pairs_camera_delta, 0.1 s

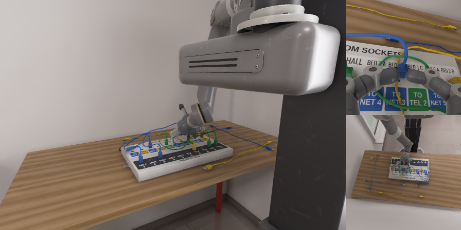R 47 88 986, -23 34 91, 88 -31 35, 8, tips 0 -18 158, 30 121 160, 0 13 160, -30 127 155. Base. Camera 404, -1 -97 -23

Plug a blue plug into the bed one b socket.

position x=+7 y=+8 z=+1 rotation rx=-0.3 ry=-0.5 rz=+2.0 grip=-8 thumb thumb_x=+0 thumb_y=+17 thumb_z=-11 index index_x=+0 index_y=+5 index_z=-5 middle middle_x=+0 middle_y=-28 middle_z=-20 ring ring_x=+0 ring_y=+0 ring_z=+0
